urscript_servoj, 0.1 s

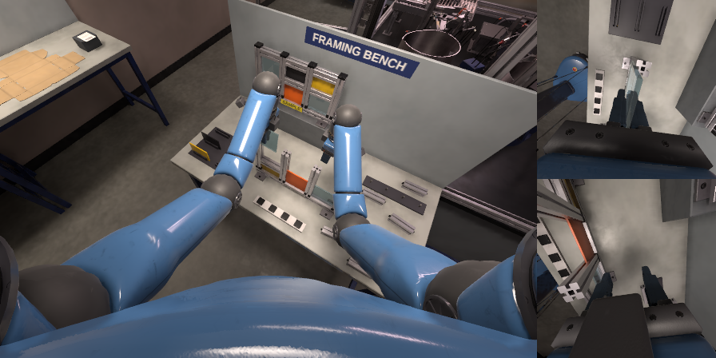R joints 2 24 92 -1 -106 -56, 600 -237 233, 16 -3 -99, 79 -59 15, 54. L joints -22 43 69 -4 -112 -104, 629 9 292, 3 5 -100, 83 -56 0, 9. Torso joints 845. Base. Camera 98 -1 909, 50 0 -86, -1 -100 0
servoj([0.0297, 0.4187, 1.6045, -0.0254, -1.8580, -0.9723]) # right
rq_move(108) # right
servoj([-0.3812, 0.7579, 1.2103, -0.0612, -1.9556, -1.8097]) # left
rq_move(232) # left
set_torso([0.845])
set_base([0.000, 0.000, 0.0000])

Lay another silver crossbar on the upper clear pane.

servoj([0.1278, 0.3854, 1.5830, -0.0140, -1.8195, -1.0485]) # right
servoj([-0.4160, 0.8216, 1.1196, -0.0578, -1.9273, -1.7731]) # left
rq_move(254) # left
